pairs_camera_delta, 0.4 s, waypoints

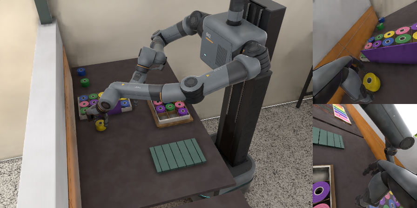R -86 -27 1411, 1 76 65, -53 56 -64, 41, tips 17 7 124, 27 85 125, 6 44 74, -13 40 67. L -278 87 1373, 2 76 65, 87 30 -38, 36, tips 17 -10 123, 27 -81 125, 6 -44 75, -13 -40 67. Base. Camera 997, -1 -76 -65

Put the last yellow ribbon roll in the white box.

R: position x=-89 y=-59 z=+67 rotation rx=+0.1 ry=+16.5 rz=+13.9 thumb thumb_x=+0 thumb_y=+0 thumb_z=+0 index index_x=+0 index_y=+1 index_z=+0 middle middle_x=+0 middle_y=+0 middle_z=+0 ring ring_x=+0 ring_y=+0 ring_z=+0 | L: position x=+0 y=+8 z=+8 rotation rx=-0.1 ry=-0.2 rz=+0.2 grip=-7 thumb thumb_x=+0 thumb_y=-5 thumb_z=+0 index index_x=+0 index_y=+6 index_z=+0 middle middle_x=+0 middle_y=+0 middle_z=+0 ring ring_x=+0 ring_y=+0 ring_z=+0 | base forward=+0 left=+0 turn_left=+0.0
